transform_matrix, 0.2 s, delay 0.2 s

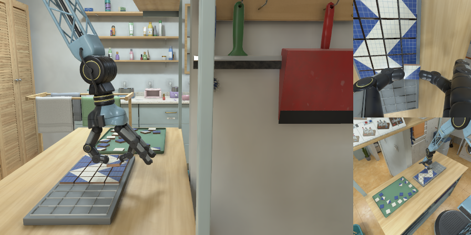R 767 0 72, 13 0 -99, 99 5 13, 32, tips 0 -29 158, 30 111 168, 0 26 160, -30 108 170. Camera 1041 -839 364, -10 98 -18, 99 10 0
matrix: -0.048 0.990 0.133 0.767 0.999 0.048 0.004 0.000 -0.002 0.133 -0.991 0.072; gripper: 0.032; thumb: 0.000 -0.029 0.158; index: 0.030 0.111 0.168; middle: 0.000 0.026 0.160; ring: -0.030 0.108 0.170

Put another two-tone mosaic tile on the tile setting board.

matrix: -0.112 0.984 0.137 0.773 0.994 0.112 0.014 -0.063 -0.001 0.138 -0.990 0.060; gripper: 0.017; thumb: 0.000 -0.027 0.157; index: 0.030 0.114 0.166; middle: 0.000 0.022 0.159
